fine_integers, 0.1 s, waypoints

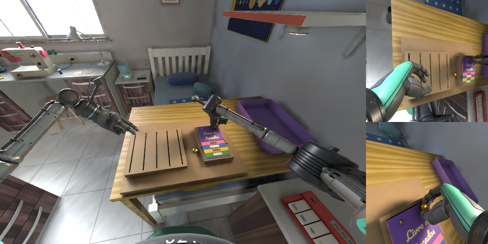R 571 -191 84, 0 1 -100, 68 -73 -1, 18, tips 14 27 124, 23 60 125, 7 60 126, -9 41 58, -21 40 52. L 451 193 188, -38 -81 -45, -67 -9 73, 21, tips 11 -37 124, 21 -80 125, 4 -67 125, -10 -40 66, -22 -39 59. Base. Head -2 41. Camera 103 -3 556, 73 -2 -69, -3 -100 0
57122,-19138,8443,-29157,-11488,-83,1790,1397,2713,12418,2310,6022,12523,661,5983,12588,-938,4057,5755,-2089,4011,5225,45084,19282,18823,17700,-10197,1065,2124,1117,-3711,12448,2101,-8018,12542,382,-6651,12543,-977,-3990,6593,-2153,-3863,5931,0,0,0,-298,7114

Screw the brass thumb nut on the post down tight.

57172,-19099,8411,-29848,-9682,86,388,1624,3955,12123,2239,5479,12377,545,5108,12250,-946,4074,5717,-2050,4016,5219,45096,19236,18730,17690,-10191,1065,2122,1107,-3715,12449,2033,-7979,12544,380,-6646,12546,-979,-3996,6589,-2105,-3863,6001,36,9,2,-215,7091
